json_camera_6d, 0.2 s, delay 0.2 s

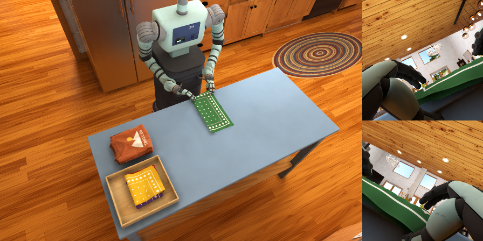R 78 -141 1635, 70 69 17, 27 -3 -96, 56, tips 12 5 105, 18 73 105, 3 73 105. L 196 -187 1671, -9 99 -5, -27 3 96, 56, tips 12 -5 104, 18 -73 105, 4 -74 105. Base. Camera 2098, 3 -57 -82
{"right": {"position": [0.078, -0.141, 1.635], "rotation": [0.661, -0.720, 0.212, 0.272, -0.033, -0.962], "gripper": 0.056, "thumb": [0.012, 0.005, 0.105], "index": [0.018, 0.073, 0.105], "middle": [0.003, 0.073, 0.105]}, "left": {"position": [0.196, -0.187, 1.671], "rotation": [-0.958, -0.100, -0.270, -0.274, 0.028, 0.961], "gripper": 0.056, "thumb": [0.012, -0.005, 0.104], "index": [0.018, -0.073, 0.105], "middle": [0.004, -0.074, 0.105]}, "base": [0.000, 0.000, 0.000]}

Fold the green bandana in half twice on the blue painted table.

{"right": {"position": [0.067, -0.150, 1.641], "rotation": [0.661, -0.720, 0.211, 0.272, -0.033, -0.962], "gripper": 0.056, "thumb": [0.012, 0.005, 0.105], "index": [0.018, 0.074, 0.105], "middle": [0.003, 0.073, 0.105]}, "left": {"position": [0.196, -0.187, 1.671], "rotation": [-0.958, -0.100, -0.270, -0.274, 0.029, 0.961], "gripper": 0.056, "thumb": [0.012, -0.005, 0.104], "index": [0.018, -0.074, 0.105], "middle": [0.004, -0.073, 0.105]}, "base": [0.000, 0.000, 0.000]}
